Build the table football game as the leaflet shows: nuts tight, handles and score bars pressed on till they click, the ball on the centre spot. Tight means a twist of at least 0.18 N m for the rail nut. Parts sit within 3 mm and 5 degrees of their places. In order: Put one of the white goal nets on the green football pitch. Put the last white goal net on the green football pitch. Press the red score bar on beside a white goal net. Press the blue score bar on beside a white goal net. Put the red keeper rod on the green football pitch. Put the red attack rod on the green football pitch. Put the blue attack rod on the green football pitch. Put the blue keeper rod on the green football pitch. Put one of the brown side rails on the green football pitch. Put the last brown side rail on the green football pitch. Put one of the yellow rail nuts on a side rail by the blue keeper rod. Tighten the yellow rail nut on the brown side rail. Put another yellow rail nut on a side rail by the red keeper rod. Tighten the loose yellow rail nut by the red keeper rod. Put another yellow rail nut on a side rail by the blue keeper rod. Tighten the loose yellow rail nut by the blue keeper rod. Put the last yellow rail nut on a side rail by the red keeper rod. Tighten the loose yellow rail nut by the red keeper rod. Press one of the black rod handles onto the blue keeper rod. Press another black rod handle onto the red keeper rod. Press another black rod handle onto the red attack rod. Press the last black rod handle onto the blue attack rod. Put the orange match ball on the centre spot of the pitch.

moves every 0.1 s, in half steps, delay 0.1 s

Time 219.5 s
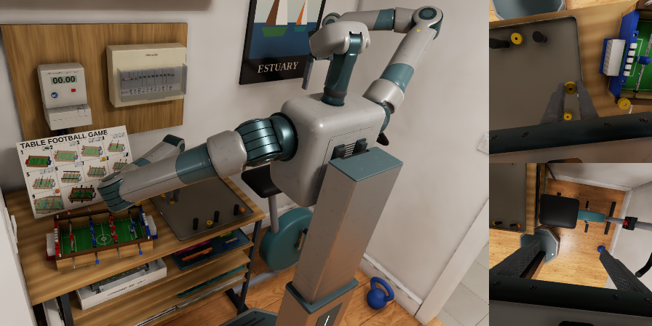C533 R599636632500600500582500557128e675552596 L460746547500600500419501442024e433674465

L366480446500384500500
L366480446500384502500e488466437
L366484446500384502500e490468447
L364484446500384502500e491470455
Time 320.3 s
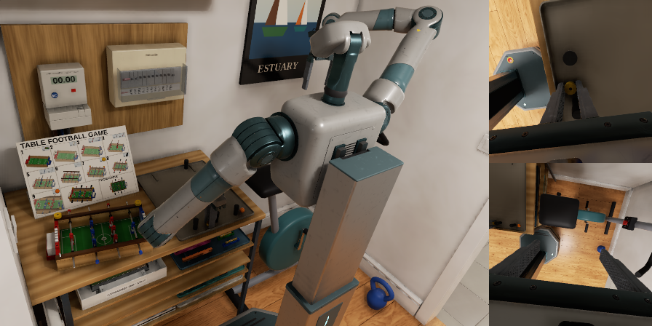C533 R599636632500600500582500557128e675551597 L501765540500600500442500582024e462705464

hold
hold
hold
hold
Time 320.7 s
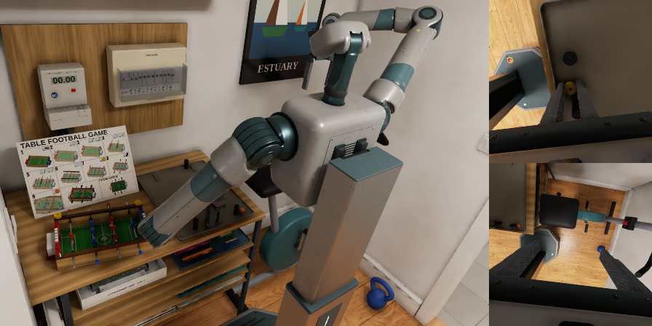C533 R599636632500600500582500557128e675551597 L501765540500600500442500582024e462705464

hold
hold
hold
hold
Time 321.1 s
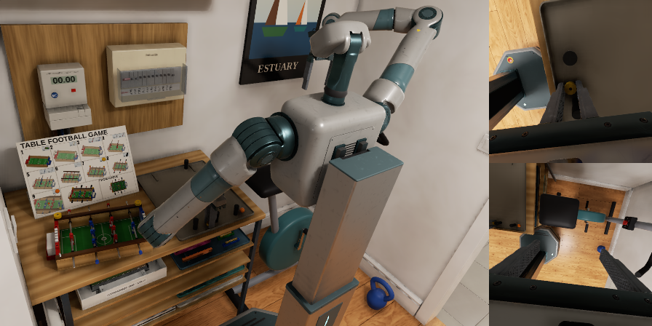C533 R599636632500600500582500557128e675551597 L501765540500600500442500582024e462705464

hold
hold
hold
hold
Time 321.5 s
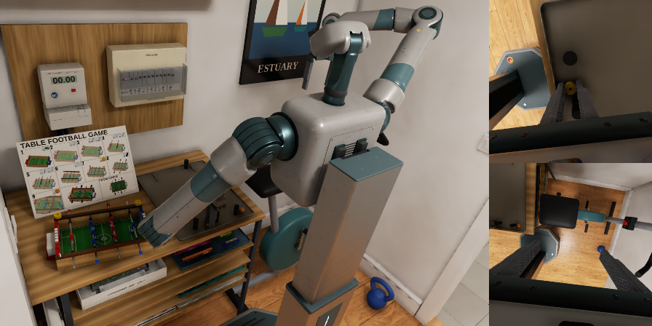C533 R599636632500600500582500557128e675551597 L501765540500600500442500582024e462705464

hold
hold
hold
hold
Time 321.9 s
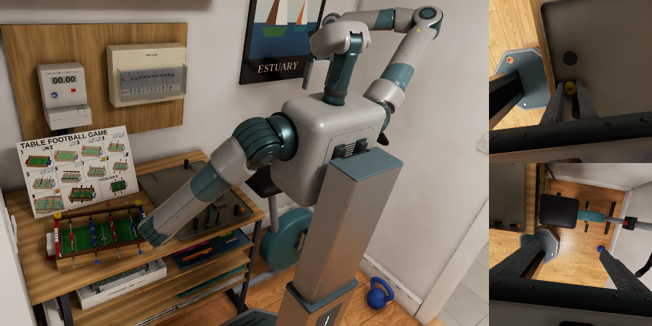C533 R599636632500600500582500557128e675551597 L501765540500600500442500582024e462705464

hold
hold
hold
hold
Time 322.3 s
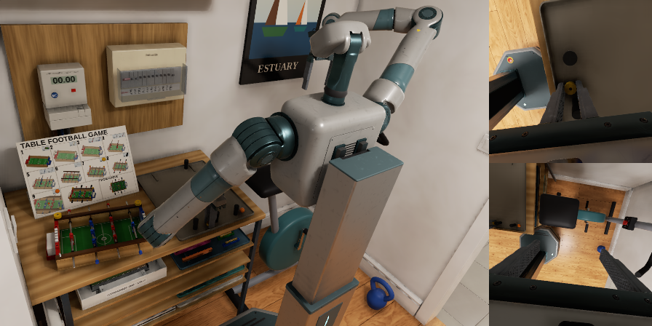C533 R599636632500600500582500557128e675551597 L501765540500600500442500582024e462705464

hold
hold
hold
hold
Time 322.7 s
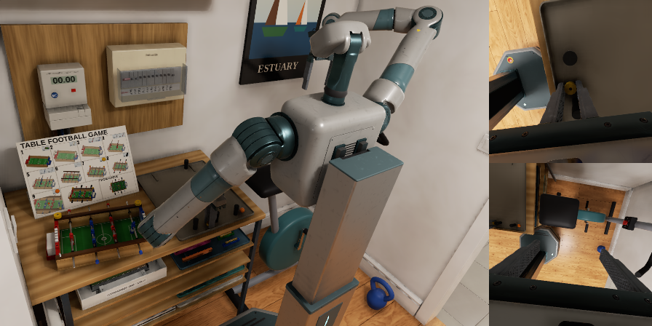C533 R599636632500600500582500557128e675551597 L501765540500600500442500582024e462705464

hold
hold
hold
hold
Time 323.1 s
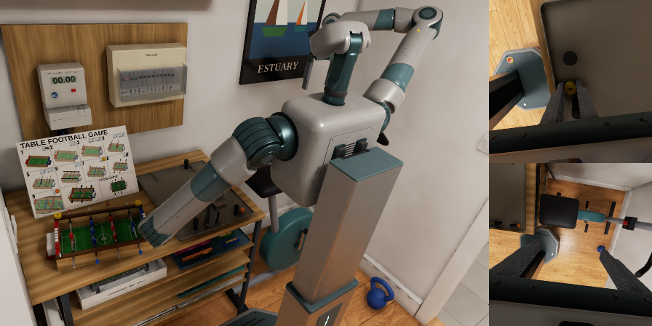C533 R599636632500600500582500557128e675551597 L501765540500600500442500582024e462705464

hold
hold
hold
hold
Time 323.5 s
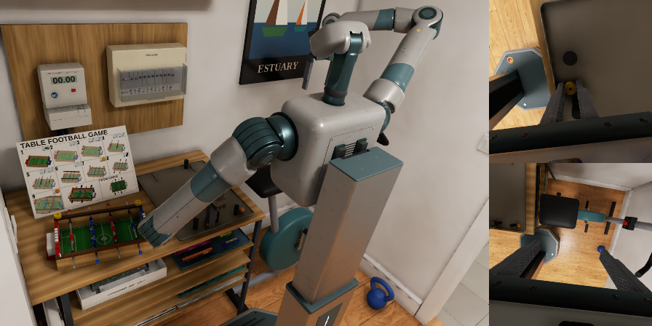C533 R599636632500600500582500557128e675551597 L501765540500600500442500582024e462705464

hold
hold
hold
hold
